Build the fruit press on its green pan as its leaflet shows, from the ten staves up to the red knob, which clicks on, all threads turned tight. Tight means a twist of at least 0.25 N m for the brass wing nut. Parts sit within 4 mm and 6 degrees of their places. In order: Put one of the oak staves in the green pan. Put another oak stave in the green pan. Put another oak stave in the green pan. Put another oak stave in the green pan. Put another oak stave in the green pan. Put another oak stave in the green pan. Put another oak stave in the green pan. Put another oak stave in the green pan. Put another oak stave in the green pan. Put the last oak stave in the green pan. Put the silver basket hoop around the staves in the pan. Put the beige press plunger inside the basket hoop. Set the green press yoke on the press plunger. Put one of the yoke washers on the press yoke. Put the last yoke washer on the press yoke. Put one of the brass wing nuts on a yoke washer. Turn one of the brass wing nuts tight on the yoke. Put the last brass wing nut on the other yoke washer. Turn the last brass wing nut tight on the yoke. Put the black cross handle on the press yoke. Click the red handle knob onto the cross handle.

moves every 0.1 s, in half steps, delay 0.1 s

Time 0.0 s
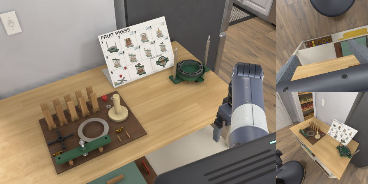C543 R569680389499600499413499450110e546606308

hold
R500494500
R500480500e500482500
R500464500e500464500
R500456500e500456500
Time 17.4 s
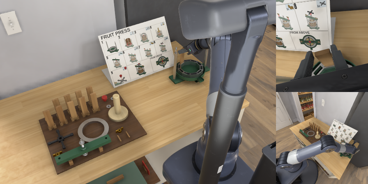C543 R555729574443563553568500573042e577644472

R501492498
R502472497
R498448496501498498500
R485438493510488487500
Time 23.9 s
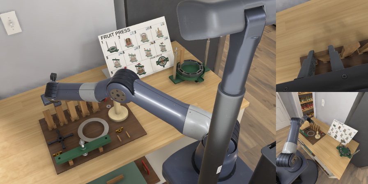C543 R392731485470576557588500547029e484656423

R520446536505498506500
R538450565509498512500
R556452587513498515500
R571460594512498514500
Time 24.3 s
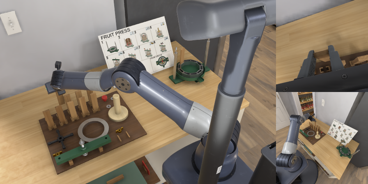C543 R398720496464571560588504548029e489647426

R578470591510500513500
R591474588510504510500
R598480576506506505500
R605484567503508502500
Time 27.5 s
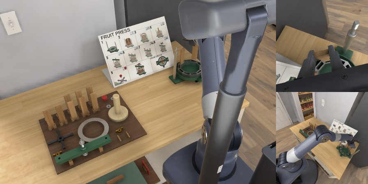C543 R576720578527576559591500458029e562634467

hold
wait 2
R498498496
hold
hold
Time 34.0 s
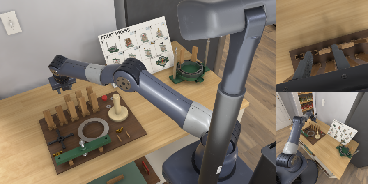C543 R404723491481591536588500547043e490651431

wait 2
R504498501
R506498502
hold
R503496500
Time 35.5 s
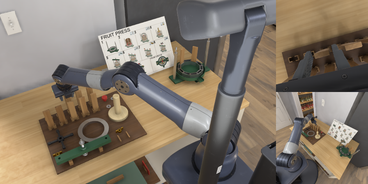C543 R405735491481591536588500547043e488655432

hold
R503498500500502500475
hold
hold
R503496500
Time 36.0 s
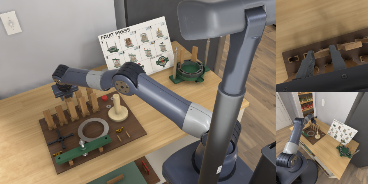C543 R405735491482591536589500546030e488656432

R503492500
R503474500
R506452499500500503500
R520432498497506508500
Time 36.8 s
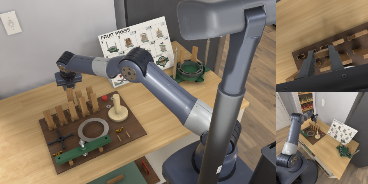C543 R413717491476591534593512535029e498637430

R614446523495544526500
R617460533499544517500
R618468544501544508500
R618478554502542501500
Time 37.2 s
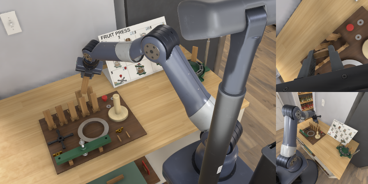C543 R436705496469587539595532503029e516617427

R619488559502538494500
R622496562503538487500
R619500562501538483500
R619504562498536480500
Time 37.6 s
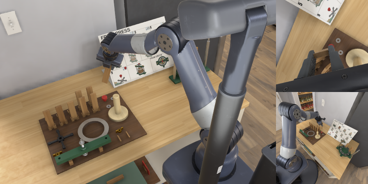C543 R462702509485587547592530475029e526611428

R620506561496536479500
R622508555495536481500
R623508550492536484500
R626508543491538485500
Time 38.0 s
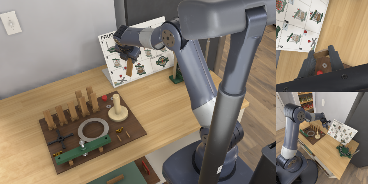C543 R488703522510589545585516450029e530613435

R627508536490540490500
R626506530491540495500
R626506527492540497500
R624508526493542499500
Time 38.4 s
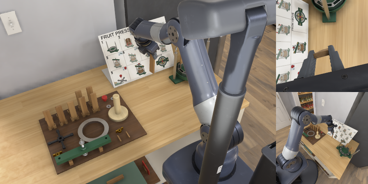C543 R516705531528590533567506426029e536615443

R622508529494542501500
R621510533496542502500
R617512535497542500500
R615514541497540500500
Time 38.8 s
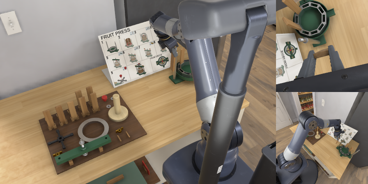C543 R543708538536592518539503408029e545620452

R613514550498540499500
R608516556498540499500
R606520560498540499500
R594524555500536497500
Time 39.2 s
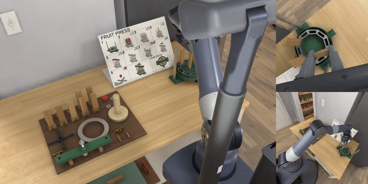C543 R567711549539592504509500400029e555632465

R574526548500528497500
R545528530500518497500
R519528512
R505514504
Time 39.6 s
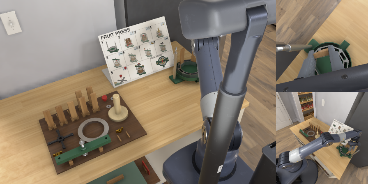C543 R584718559540591493487499401029e562655478

R502502501503500500500
hold
hold
R500498497
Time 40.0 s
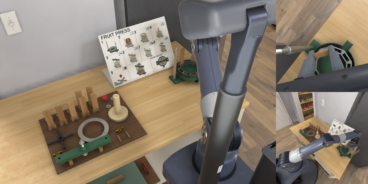C543 R585720560541591494487500401029e562656478

hold
R500504497
R500512497500502500500
R500518497
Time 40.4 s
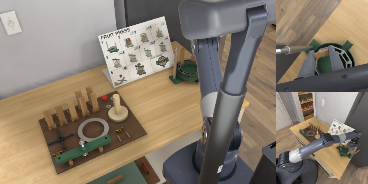C543 R584721559541591494487500401029e562656478

R501516498
R501512498
hold
hold
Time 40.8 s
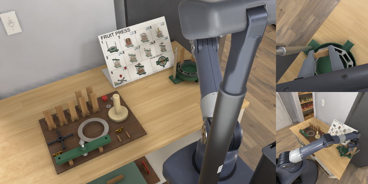C543 R585724559541591494486500401029e562657479

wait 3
R498498496
hold
R498498496
hold
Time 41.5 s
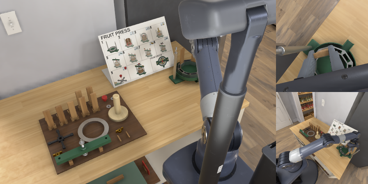C543 R584724559541591494486500401029e562657479

hold
hold
R498508499
R498520499
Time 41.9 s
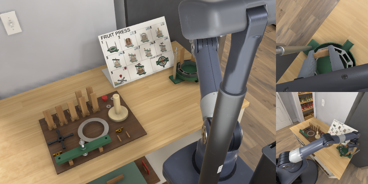C543 R584724559541591494486500401029e562657478

R498524499
R500520497
R500510497
hold
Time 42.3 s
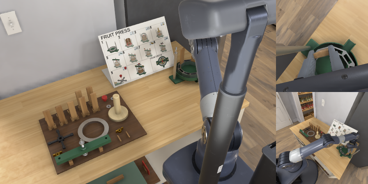C543 R584729559541591494486500401029e562659479

hold
R500498497500500500514
hold
hold
R501498498
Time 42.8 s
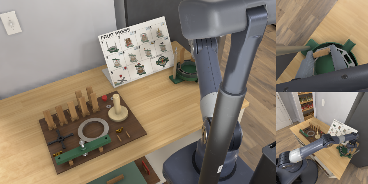C543 R584730559541591494486500401040e562659479

R501484498
R501458498
R489448494502498501500
R470464489501492506500
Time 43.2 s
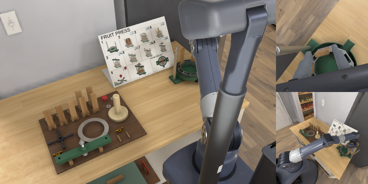C543 R584725559541591494486500401043e562657479

R440480486498482509500
R409488480499472512500
R391492471499466512500
R382494466500462513500
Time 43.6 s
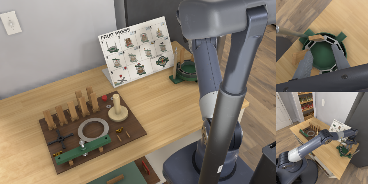C543 R572720557536593499499499400043e557647474

R380498465500460513500
R384498463501460511500
R382500459503460510500
R388500456504462508500
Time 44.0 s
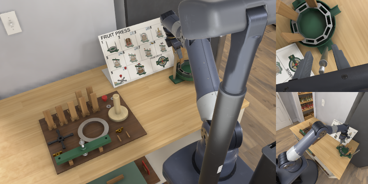C543 R545720549527596508529500404043e547634465

R387500450504462508500
R391502448505462506500
R391502445506460505500
R393502442508460503500
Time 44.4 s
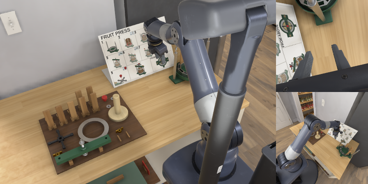C543 R520720539518597518555506417043e539626456

R397502440509462502500
R397502440509462502500
R396502439509462502500
R396502439510462500500
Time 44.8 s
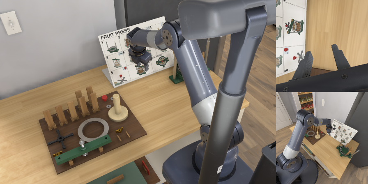C543 R497721526509595529577511438043e530621446

R396502442510462500500
R393500442510460500500
R396500442511462499500
R396500442512462497500
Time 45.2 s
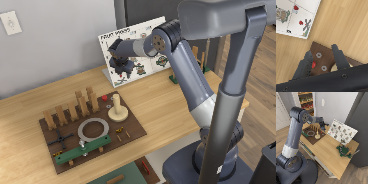C543 R472722513500593537592515464043e521620438

R393500442514462498500
R395500443514464498500
R396500442515464497500
R393498439516462495500
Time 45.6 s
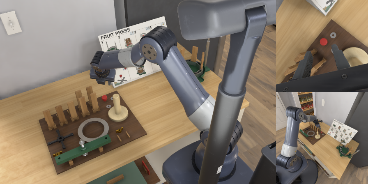C543 R449722500490589545599514493043e512622431

R394498438516464495500
R397498440516466495500
R399498441516466495500
R397498440518464494500
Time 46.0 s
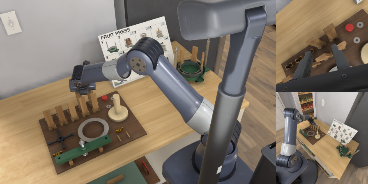C543 R425722486481583552597509522043e501628423

R415498449515470494500
R435498460511478496500
R463498476506488499500
R485498491504494501500
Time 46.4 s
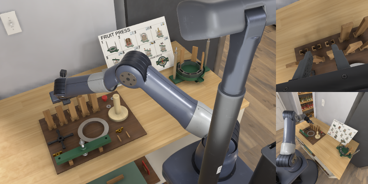C543 R406722475473578556590500544043e493635417

R498496499502498501500
hold
hold
hold
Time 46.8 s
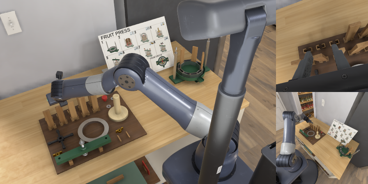C543 R403722474471578556589500546043e492636417

hold
R506498502
hold
hold
hold
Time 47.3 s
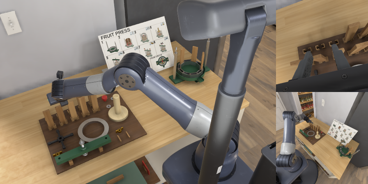C543 R404722474471578556589500546043e492636417

B501504500
B503516501
B506531503
B508540503
B508538503
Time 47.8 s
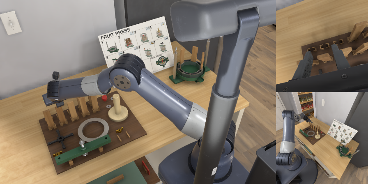C543 R397722472470578556588500547043e485636414

B506528502
hold
hold
hold
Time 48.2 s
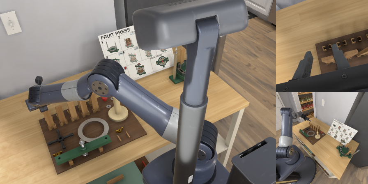C543 R383723467471578556588500547043e473636410

hold
hold
hold
hold
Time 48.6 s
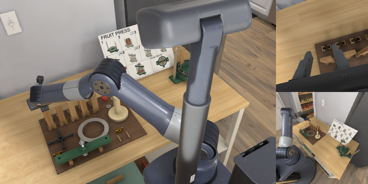C543 R384722467470578556588500547043e473636411

R503516500
R502534501
R502542501
R503534500
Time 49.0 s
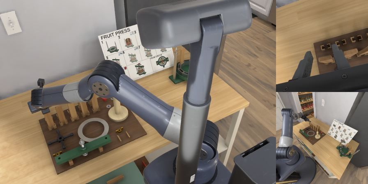C543 R384728468470578556588500547043e472638411

R503518500
R501504498
hold
hold
R503498500500500500475
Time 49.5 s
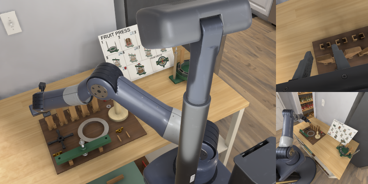C543 R384732467470578556588500547043e471640412

hold
hold
hold
R503494500
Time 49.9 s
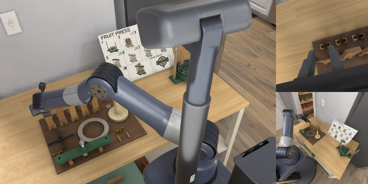C543 R384732468470578556588500547029e471640412

R504474498
R506452502499502502500
R512446517498514506500
R523450538497532510500
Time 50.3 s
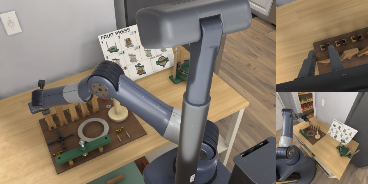C543 R385726468470578555589500546029e472638411

R544456567495558519500
R564460593496582525500
R580466603498596526500
R588472599500600526500
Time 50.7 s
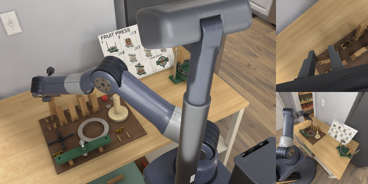C543 R393717482485577562599514506029e474637415

R601476591502604524500
R608480579501604521500
R616484565498606519500
R622486552492606519500
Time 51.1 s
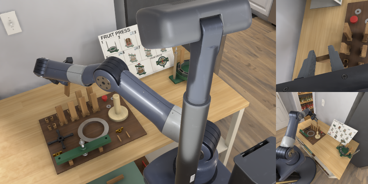C543 R414712502521577560571530436029e474646426

R629486540491604521500
R629488530492602524500
R622488522492598524500
R619488519492596527500
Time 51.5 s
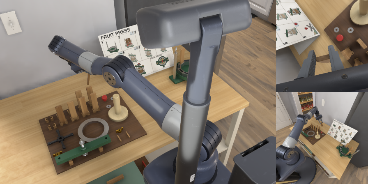C543 R441709512544585528499532405029e480653441

R612488519495594526500
R606488520496592525500
R598488523496590525500
R595486528496590525500
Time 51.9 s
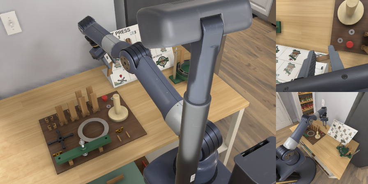C543 R465707517534594494431521431029e496646452

R588484533496592522500
R585484538496594522500
R581482546496594522500
R581480553496598522500
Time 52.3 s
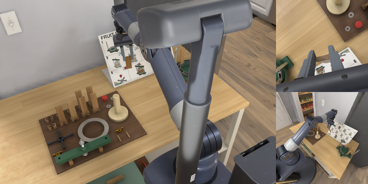C543 R484704524506597476400504493029e514642460

R579482559496600522500
R582480564497604523500
R582478567497604523500
R586476572498606522500
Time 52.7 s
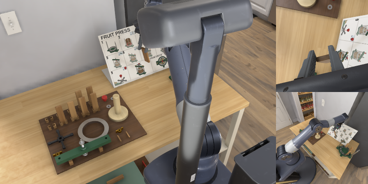C543 R502700537472594481425490565029e533640464

R587480573498604519500
R595478574498606519500
R600480573501606518500
R604480571501606518500
